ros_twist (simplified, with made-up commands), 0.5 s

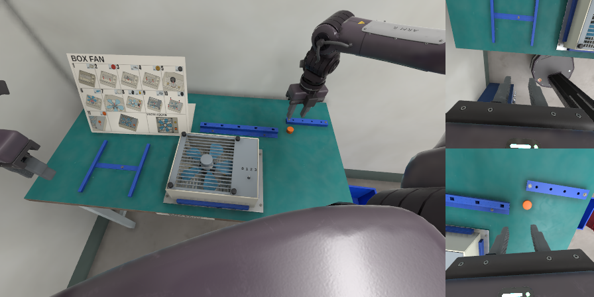R 483 -426 137, -1 1 -100, -19 -98 -1, 41. L 397 282 298, 1 0 -100, -42 -91 -1, 33. Base. Camera 121 -23 651, 51 -17 -85, -32 -95 0

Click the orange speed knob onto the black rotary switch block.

right_twist: {linear: {x: 0.031, y: -0.052, z: -0.153}, angular: {x: -0.01, y: 0.00, z: -0.10}}
right_gripper: {position: 0.041}
left_twist: {linear: {x: 0.000, y: 0.000, z: 0.000}, angular: {x: 0.00, y: 0.00, z: 0.00}}
left_gripper: {position: 0.033}
cmd_vel: {linear: {x: 0.000, y: 0.000}, angular: {z: 0.000}}
